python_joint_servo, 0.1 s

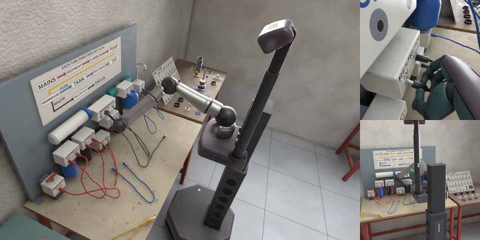R joints 1 77 45 68 78 -80 -5, 702 104 147, 54 -3 -84, -5 -100 0, 0, tips 18 39 105, 18 60 106, 6 45 62, -10 44 55, -22 42 50. Torso joints 779. Base. Camera 44 1063 1161, 19 -76 -62, -93 -35 14
arm.servo_j([0.015, 1.351, 0.786, 1.195, 1.358, -1.391, -0.092])
arm.gripper.move(0.000)
arm.move_thumb(0.018, 0.039, 0.105)
arm.move_index(0.018, 0.060, 0.106)
arm.move_middle(0.006, 0.045, 0.062)
arm.move_ring(-0.010, 0.044, 0.055)
arm.move_little(-0.022, 0.042, 0.050)
torso.move(0.779)
base.move(0.000, 0.000, 0.000)

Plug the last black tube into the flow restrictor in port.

arm.servo_j([0.024, 1.323, 0.794, 1.217, 1.366, -1.396, -0.105])
arm.move_thumb(0.023, 0.067, 0.082)
arm.move_index(0.025, 0.033, 0.085)
arm.move_middle(0.006, 0.045, 0.063)
arm.move_ring(-0.010, 0.043, 0.054)
arm.move_little(-0.022, 0.042, 0.051)
